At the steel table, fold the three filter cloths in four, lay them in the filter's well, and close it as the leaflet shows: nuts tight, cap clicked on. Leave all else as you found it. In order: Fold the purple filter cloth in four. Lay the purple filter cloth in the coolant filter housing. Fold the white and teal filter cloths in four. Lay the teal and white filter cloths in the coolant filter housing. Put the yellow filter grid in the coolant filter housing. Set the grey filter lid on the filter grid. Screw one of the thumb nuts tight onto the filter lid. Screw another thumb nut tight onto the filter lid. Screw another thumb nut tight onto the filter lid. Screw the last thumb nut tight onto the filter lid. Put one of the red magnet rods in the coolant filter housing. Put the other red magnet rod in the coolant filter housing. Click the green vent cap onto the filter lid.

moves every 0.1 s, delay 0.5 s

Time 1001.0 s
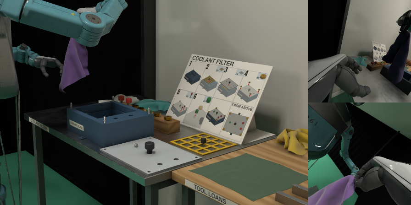C514 R420540706457587525425450543000t516542623i521555625m504554624e445532622 L383592745539550422409509460051t515486625i521420625m504419625e281566737

hold
hold
hold
hold
R497500499500497500500 L508496495498504501500t500501500i500499500
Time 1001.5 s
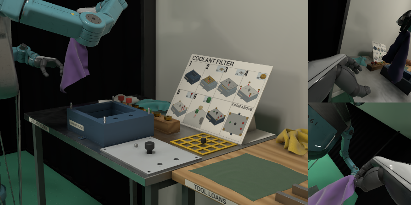C514 R420540706457587525425450543000t516542623i521555625m504554624e445532622 L383592745539550422409509460051t515486625i521420625m504419625e281566737

R494499498500493500500 L516492490496508501500m500499500
R494499497500492500500 L520491488496510501500
R494499497500492499500e500494507 L520491488496510501500t500502500i500499500
R492499497500492499500 L520490488495510501500i500499500
R492499497500492500500 L520491488495510501500i500498500m500499500
R493500497499492500500 L520491488496510501500i500499500
R493499497499491499500 L520491488496510501500t500501500i500499500m500499500
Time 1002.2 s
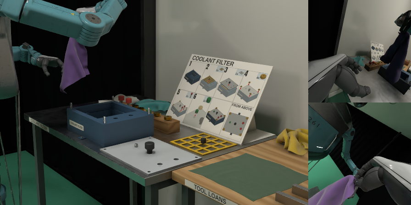C514 R419540706456587523423450541000t516542623i521555625m504554624e445532623 L385591743535549420407508464052t515487625i521420625m504419625e285566739

R493499497500491499500 L520491488496509501500m500499500
R493499497500492500500 L520491488495509501500t500501500i500499500m500499500
R493499497500492500500 L520491488495510501500
R493499497499492499500 L520491488496510501500t500501500i500499500m500499500
R493499497499492499500 L520491488496509501500i500499500
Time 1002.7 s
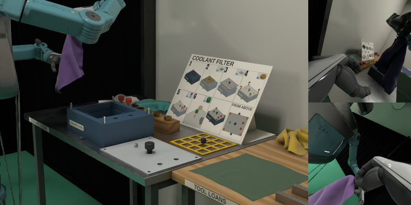C514 R415540704454587516417451528000t516542623i521555625m504554624e444530627 L396585736517541410401503483055t515488625i521418625m504418625e301566742

R493499497500492499500 L520491488496509501500t500502500i500499500m500499500
R493499497500492500500 L520491487496510501500t500501500i500499500m500499500
R493499497500492500500 L519491488496509501500
L512495492497505501500
R498500499 L504498497499502500500
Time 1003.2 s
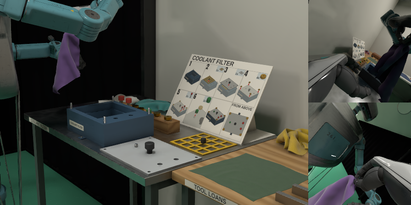C514 R411539702453588508413452515000t516542623i521555625m505553624e443528632 L406580729499533406400501501057t515489625i521417625m504417625e320562743

hold
hold
hold
R500500500500499500500
hold
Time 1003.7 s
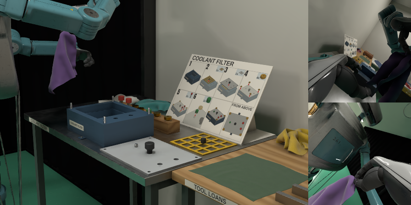C514 R408539700453588502412453503000t516542623i521555625m505553624e441528636 L415576724484526405401500516059t515490625i521416625m504416625e337555741

hold
hold
hold
hold
hold
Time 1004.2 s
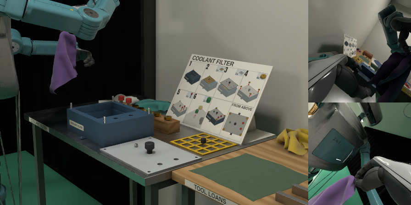C514 R408539700453588501412453503000t516542623i521555625m505553624e441528636 L415576723484526405401500517059t515490625i521416625m504416625e338555741

hold
hold
hold
hold
hold
